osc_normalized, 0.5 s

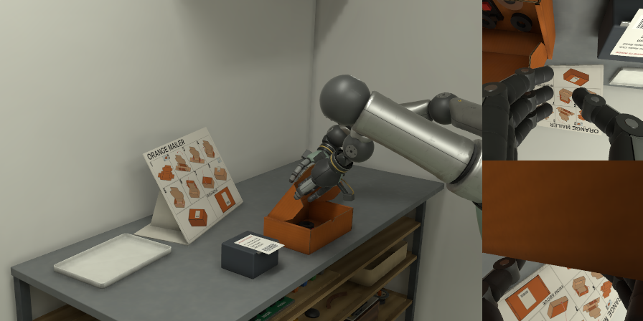R 715 -233 124, 24 74 -63, -28 68 68, 79, tips 0 -49 145, 23 49 146, 0 48 147, -23 48 147. L 591 14 202, 69 -20 -70, 21 98 -7, 19, tips 0 20 145, 23 -18 146, 0 -17 147, -23 -18 147. Base. Camera -32 1449 721, 48 -84 -27, -86 -50 2

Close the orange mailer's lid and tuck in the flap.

[-0.003, -0.004, -0.261, 0.000, 0.000, 0.000, -0.26, 0.000, 0.000, 0.000, 0.000, -0.017, 0.007, 0.000, 0.000, 0.000, 0.000, 0.000, 0.000, -0.376, -0.205, 0.020, -0.023, 0.459, -0.058, 0.98, 0.000, -0.044, 0.000, 0.000, 0.051, 0.001, 0.000, 0.045, 0.001, 0.000, 0.057, 0.001, 0.000, 0.000, 0.000]
